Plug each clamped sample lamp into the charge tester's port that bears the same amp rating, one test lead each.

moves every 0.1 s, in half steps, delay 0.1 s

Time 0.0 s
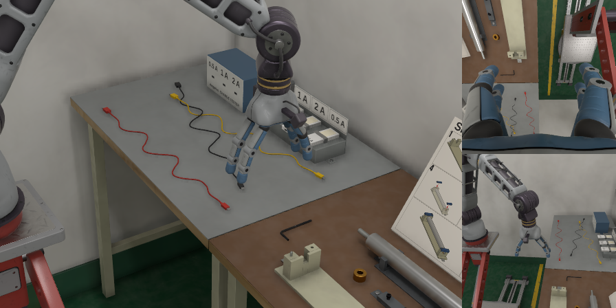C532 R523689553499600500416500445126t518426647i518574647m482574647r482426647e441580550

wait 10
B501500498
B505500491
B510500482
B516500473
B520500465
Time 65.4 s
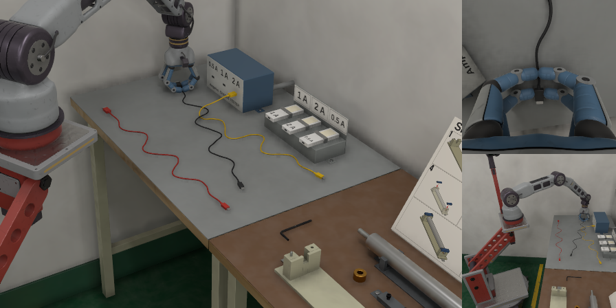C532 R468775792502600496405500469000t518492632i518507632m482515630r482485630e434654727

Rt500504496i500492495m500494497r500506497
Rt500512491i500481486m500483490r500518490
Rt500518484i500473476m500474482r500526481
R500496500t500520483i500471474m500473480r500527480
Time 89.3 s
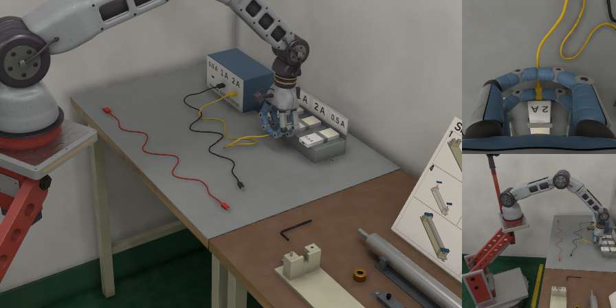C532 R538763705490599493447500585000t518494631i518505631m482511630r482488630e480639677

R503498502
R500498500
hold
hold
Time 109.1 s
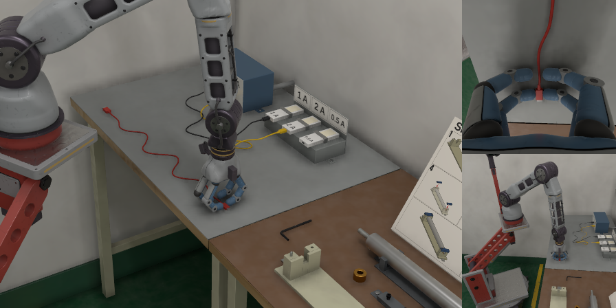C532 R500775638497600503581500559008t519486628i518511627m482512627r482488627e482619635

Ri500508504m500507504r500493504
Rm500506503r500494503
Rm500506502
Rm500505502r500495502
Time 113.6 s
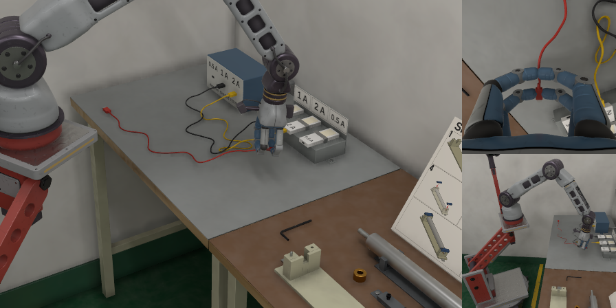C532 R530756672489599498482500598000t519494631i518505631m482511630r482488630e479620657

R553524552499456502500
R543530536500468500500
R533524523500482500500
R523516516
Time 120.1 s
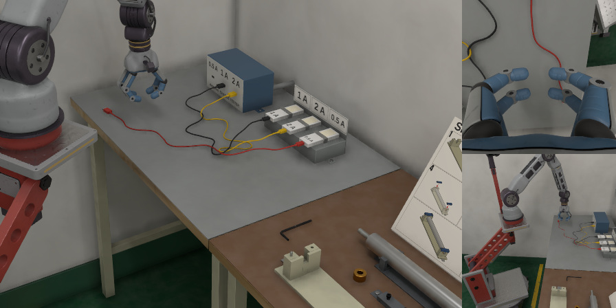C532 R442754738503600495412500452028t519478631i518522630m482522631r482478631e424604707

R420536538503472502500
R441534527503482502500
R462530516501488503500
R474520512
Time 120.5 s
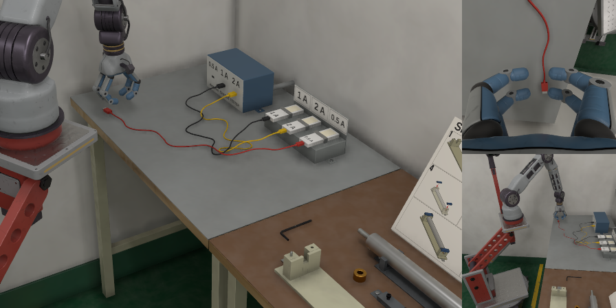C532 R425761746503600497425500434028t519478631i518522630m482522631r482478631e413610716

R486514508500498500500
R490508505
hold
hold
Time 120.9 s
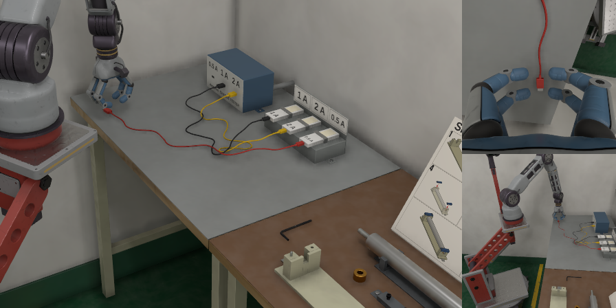C532 R420765748503600497427500432028t519478631i518522630m482522631r482478631e410613718

hold
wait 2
R501518498r500501500
R504534498t500503498i500495498m500495498r500505498
R503540499t500501500i500499500m500499500r500501500
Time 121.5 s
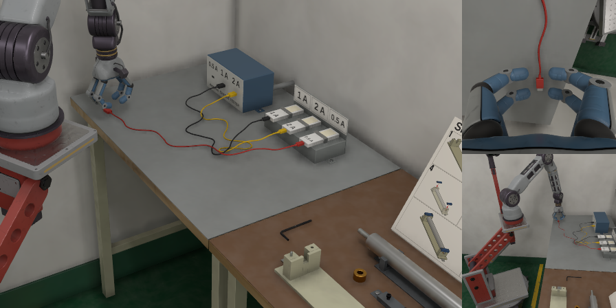C532 R420766748503600497427500432028t519478631i518522630m482522631r482478631e410614719

R501536498t500502499i500497499m500496499r500503499
R500530500t500505498i500492497m500492497r500508497
R500518500t499500500i500499500m500499500r500501500
R500508500t500499501i500502501m500502501r500498501
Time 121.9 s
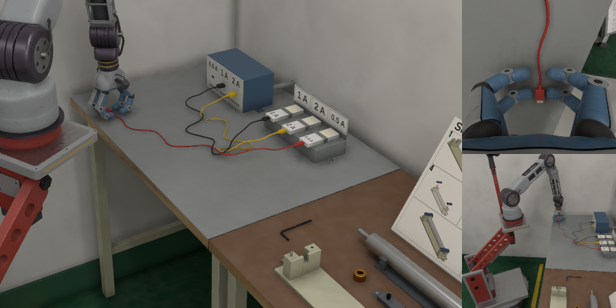C532 R421774748503600496427500432021t519481630i518518629m482518629r482482629e412621723

hold
Rm500504502
Ri500501501r500497502
Rm500504502
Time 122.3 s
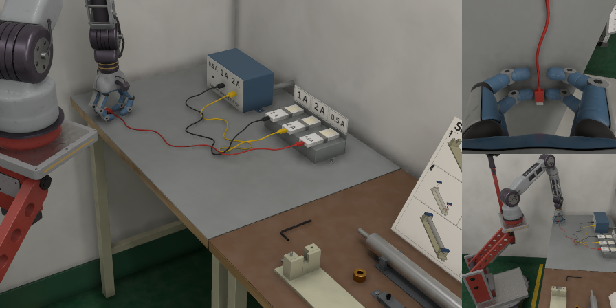C532 R421775748503600497427500432024t519480631i518520630m482518629r482481630e412621723

Rr500497502
R500502500t500503500i500498500m500501502r500500502
R498502503t500506500i500495500m500496501r500504501
R497502505i500495500
Rt500504500i500495500m500496500r500505500
Rt500503500i500495500m500496500r500505500
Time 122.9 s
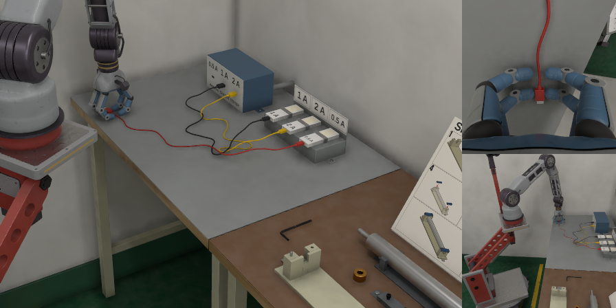C532 R420775749503600497427500432015t519485630i518516631m482516630r482484630e412621723

Ri500495500m500496500
Rt500503500i500495500m500501501r500499501
Rt500503500i500495500r500499500
Rt500504500i500495500m500501500
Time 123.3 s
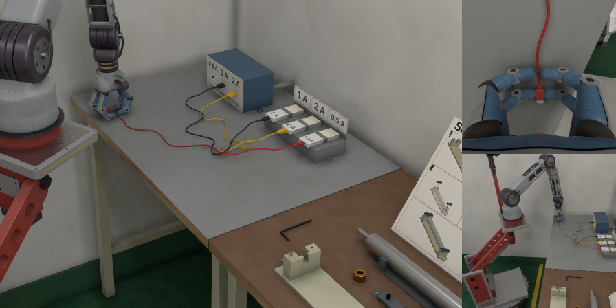C532 R420775749503600497427500432006t519488631i518510631m482515630r482486630e412621723

Rt500504500i500495500
Rt500504500i500495500
Rt500504500i500495500
Rt500504500i500494500
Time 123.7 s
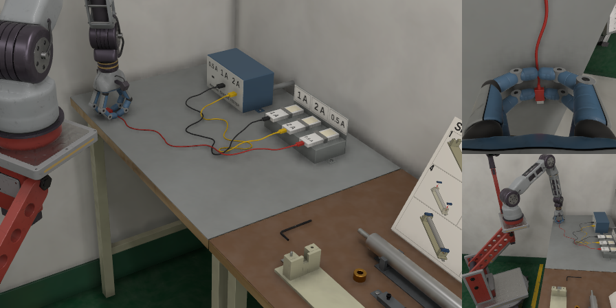C532 R420775749503600497427500432000t519492631i518506631m482515630r482485630e412621723

Rt500500499i500498499
Rt500507494i500487491m500489494r500511494
Rt500515488i500477482m500478487r500522487
Rt500520484i500471474m500472480r500528480
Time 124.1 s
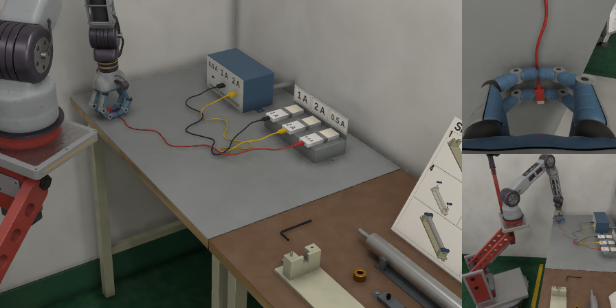C532 R420775749503600497427500432000t519492631i518505631m482514629r482486629e411621723

R500496500
R500488500i500473476m500474482
R500476500
R500470500m500474481
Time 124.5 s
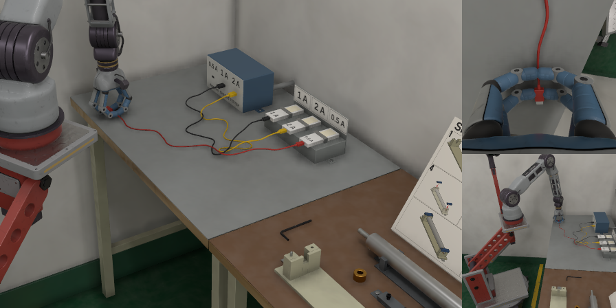C532 R420773749503600497427500432000t519493631i518504631m482514629r482486630e411621723

R500468500
R500472500
R500482500
R500494500
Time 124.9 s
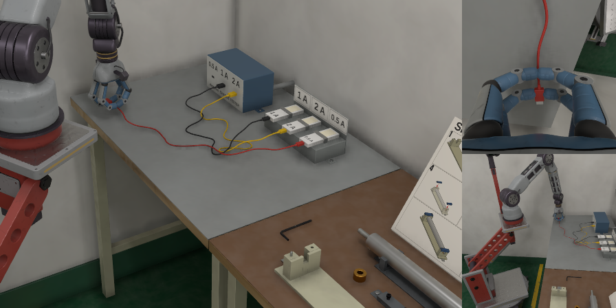C532 R420767749503600497427500432000t519493631i518504631m482514629r482487630e411615720

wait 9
Ri500473476
R502498501
R513490506500508500500
R525478513500518500500
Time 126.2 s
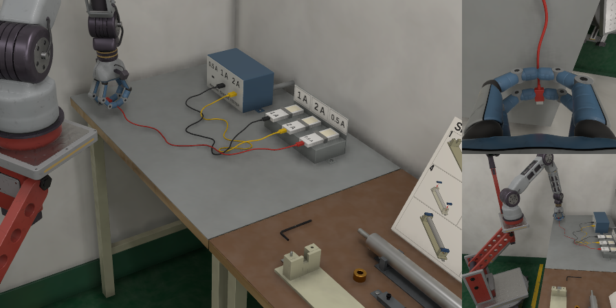C532 R421766749503600497426500432000t519493631i518504630m482514629r482487630e411614719

R542470524500532500500
R557466533500544500500
R567470537498554499500
R568478538498558499500i500473476
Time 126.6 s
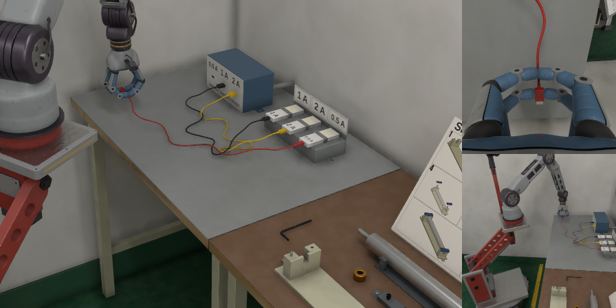C532 R431760754502600496411500455000t519493631i518504630m482514629r482487630e415612717

R567486537500560500500
R565492536500560500500
R563496535498558499500m500473481
R562498533498558499500
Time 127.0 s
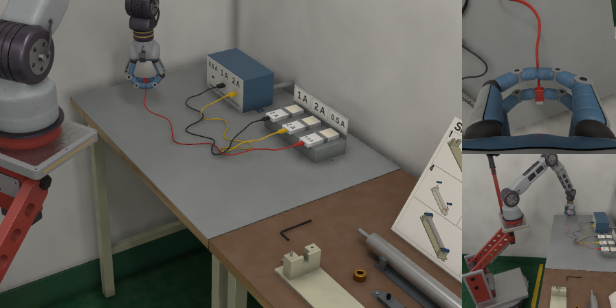C532 R446757763500600494400500499000t519493631i518504630m482514629r482487630e423615716

R562498533500560500500
R563500535500560500500
R565502536500558500500
R567504537500558500500
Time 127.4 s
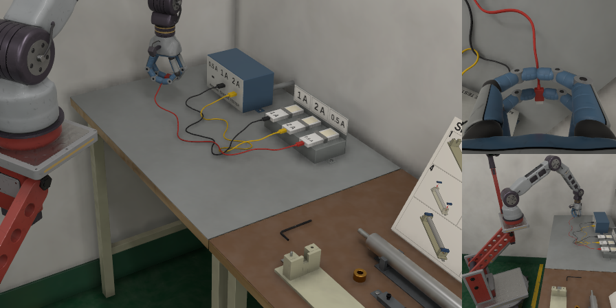C532 R459757770497600494410500543000t519493631i518504630m482513630r482486630e431622717

R570506539500560500500
R572512540499558502500
R562522536499548502500
R550532529502538501500t499520484
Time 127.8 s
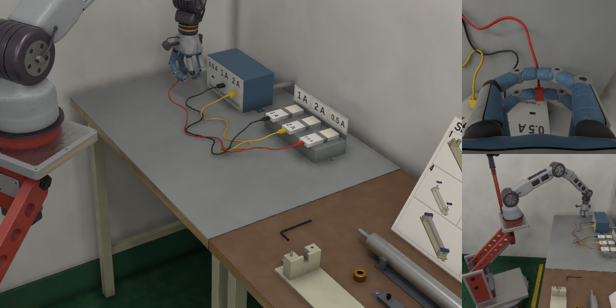C532 R475759778494600494437500577000t519493631i518503630m482513630r482486630e439634718

R536526522503522499500
R526516516501508498500
R517506511i500473476
R512502507
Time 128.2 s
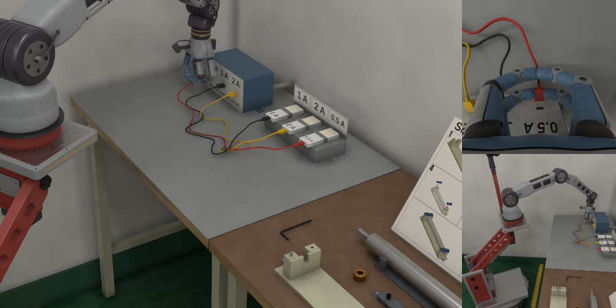C532 R482763783493600496448500586000t518493631i518503630m482513630r482486630e444646720

Rr500528479
R501502503
hold
hold
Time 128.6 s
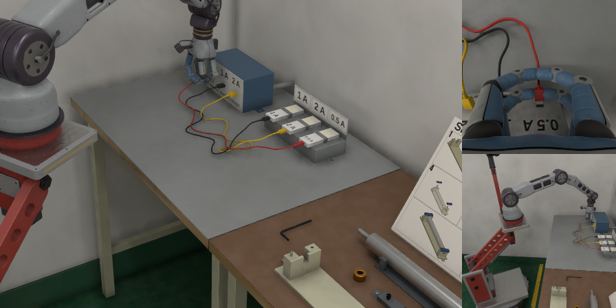C532 R483764784493600496448500585000t518493632i518503630m482513630r482486630e445648720

hold
R503500502
R507500504
R507502504
R506500506
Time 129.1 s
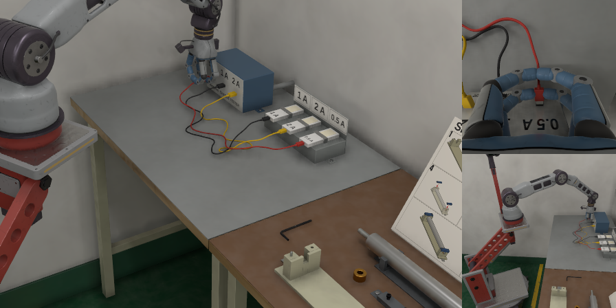C532 R484764784493600496448500585000t518493631i518503630m482513630r482486630e445649720

R509500505
R510500506
R512500507
R514498508
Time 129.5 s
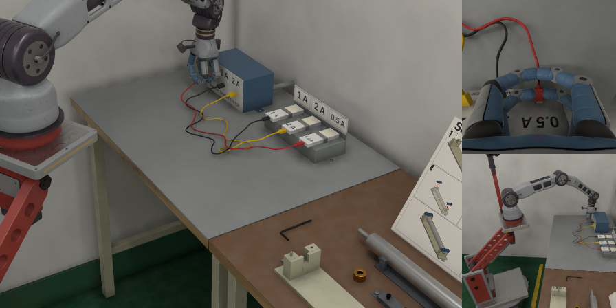C532 R485764785493600496448500585000t518493631i518503630m482513630r482486630e445651720

R514498511
R516498512
hold
hold
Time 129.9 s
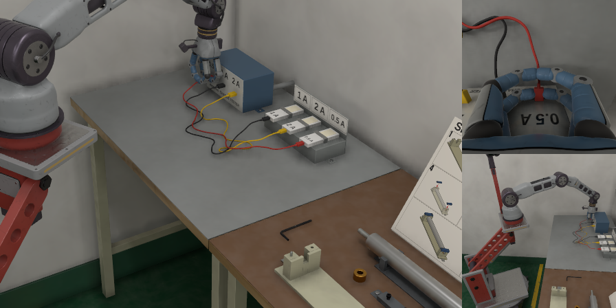C532 R486764786493600496448500585000t518493631i518503630m482513630r482486630e446653720

R503498502
R498498499
R498498499m500473480
hold
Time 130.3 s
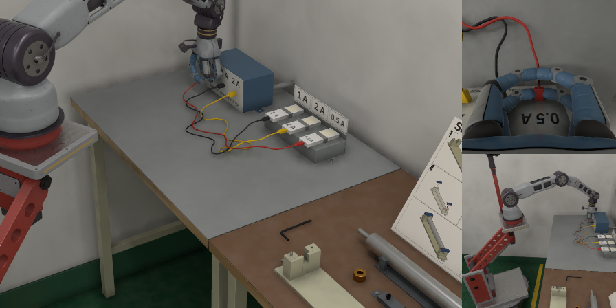C532 R486764786494600496448500585000t518493631i518503630m482513630r482486630e446652720

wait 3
R500500500t501517486i500476480m500475483r500526482
R502500501t501505493i500492491m500487491r500514491
Rt500491498i500511499m500502499r500498499
Rt500485501i500519501m500508501r500492501
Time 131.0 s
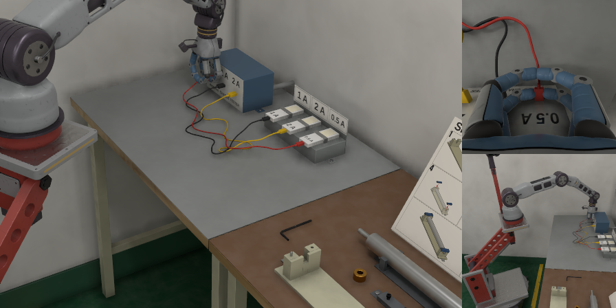C532 R486764786493600496448500585000t519493631i518503630m482513630r482486630e446652720

Rt500483503i500522502m500510501r500490501
Rt500491501i500513502m500509501r500491501
Rt500498499m500504500r500496500
Rr500500499
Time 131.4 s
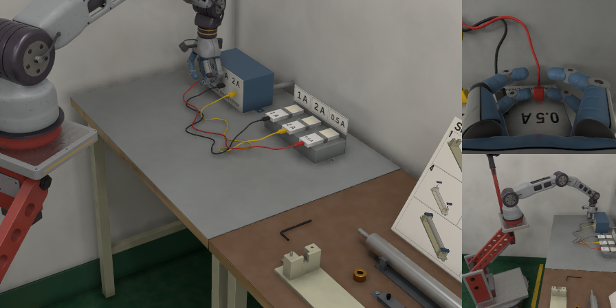C532 R486764786493600496448500585029t519477632i518522630m482522630r482478631e446652720

R500496500m500499500r500501500
R497482498t500497500i500503500m500503500r500498500
R493462496t500493500i500506500m500506500r500494500
R486438492501500498500t500490501i500510501m500510501r500490501
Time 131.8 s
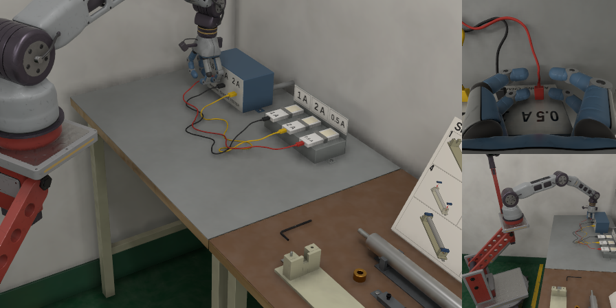C532 R486762786493600496448500585029t519478630i518523630m482523630r482477630e446651720

R478420486502500497500t500489506i500511506m500511506r500488506
R468404480502500497500t500489510i500512510m500512510r500488510
R459396475502500497500t500490513i500508512m500508512r500488514
R453394469503500495500t500490511i500511511m500511511r500490511
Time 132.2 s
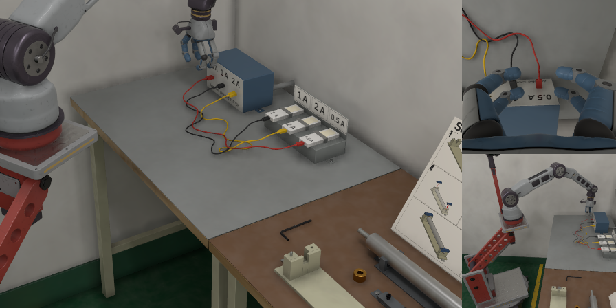C532 R481746783496600498448500585055t519465636i518535636m482535636r482464636e441632716

R452402468t500492506i500509507m500509507r500492506
R456416473499500497500r500496502
R464432478499500497500
R473450483501500498500
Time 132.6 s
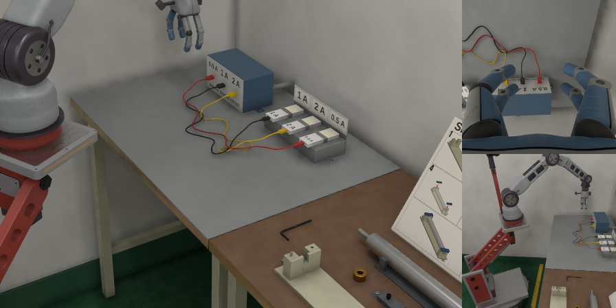C532 R471724776499600500448500585077t519454647i518547646m482547646r482453646e432610708

R483468489t500499500
R491484495
hold
hold
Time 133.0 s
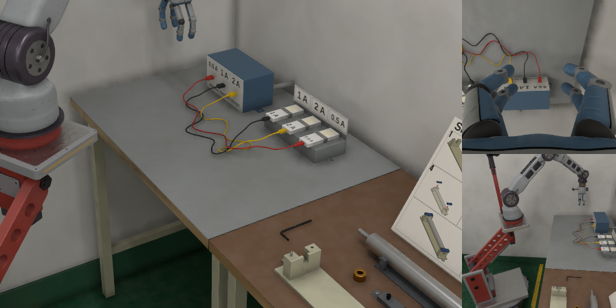C532 R467716774500600500448500585079t519453647i518548647m482548647r482453646e428603703

hold
hold
hold
hold
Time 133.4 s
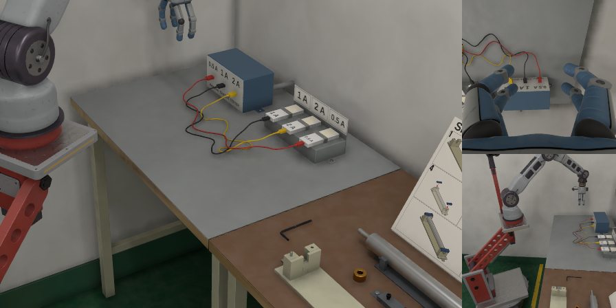C532 R467716774500600500448500585079t519453647i518548647m482548647r482453646e428603703

hold
hold
hold
hold
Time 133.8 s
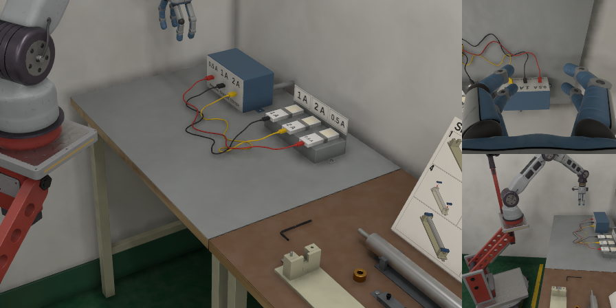C532 R467716774500600500448500585079t519453647i518548647m482548647r482453646e428603704

done
